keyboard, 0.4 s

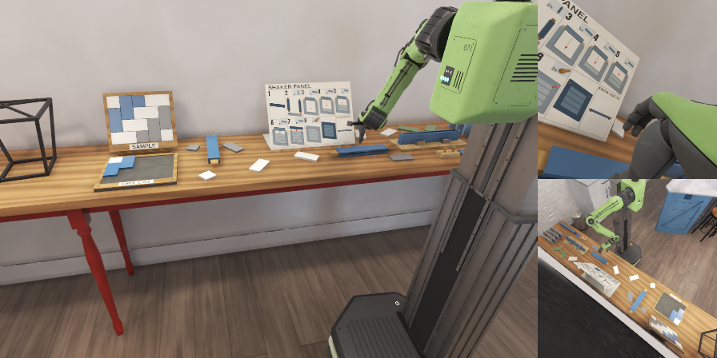R 398 505 1253, 8 90 44, 15 -44 88, 64, tips 15 7 125, 24 86 126, 6 86 125, -10 40 67. Base. Camera 628, 1 51 86, 100 -2 0

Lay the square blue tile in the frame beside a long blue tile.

B -112 0 0.0
